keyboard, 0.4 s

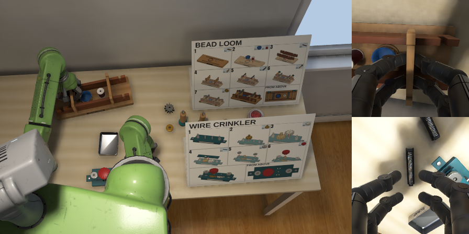R -121 1387 408, 0 100 0, -68 0 -73, 23, tips 19 -19 147, 18 19 147, -18 19 147, -18 -19 147. L -397 1392 648, 2 100 0, -97 2 -24, 3, tips 18 9 145, 18 -10 146, -18 -10 146, -18 9 146. Base. Camera 1469, 0 93 37, 100 0 0

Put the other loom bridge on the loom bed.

L> z3 thumb 0 32 20 index 0 -46 35 middle 0 -46 34 ring 0 46 33
